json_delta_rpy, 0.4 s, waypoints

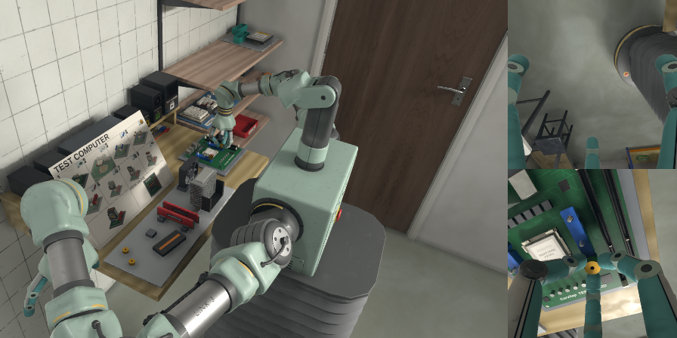R 475 -535 50, 0 0 -100, -81 -58 0, 16, tips 0 -16 145, 14 7 145, -13 9 146. L 329 427 307, 0 0 -100, 30 -95 0, 142, tips 0 82 147, 71 -41 147, -71 -41 147. Base. Camera -89 765 1011, 24 -76 -60, -92 -38 12

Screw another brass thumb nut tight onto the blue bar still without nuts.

{"right": {"position": {"x": 0.1, "y": -0.3, "z": -0.3}, "rotation": {"roll": 0.1, "pitch": 0.1, "yaw": 60.0}, "grip": 0.01, "thumb": {"thumb_x": 0.0, "thumb_y": 1.3, "thumb_z": -0.5}, "index": {"index_x": -2.0, "index_y": -0.5, "index_z": -1.5}, "middle": {"middle_x": 3.9, "middle_y": -0.7, "middle_z": -1.3}}, "left": {"position": {"x": -0.2, "y": -0.2, "z": 0.1}, "rotation": {"roll": -0.1, "pitch": 0.0, "yaw": 0.0}}, "base": {"forward": 0.2, "left": 0.1, "turn_left": 0.0}}
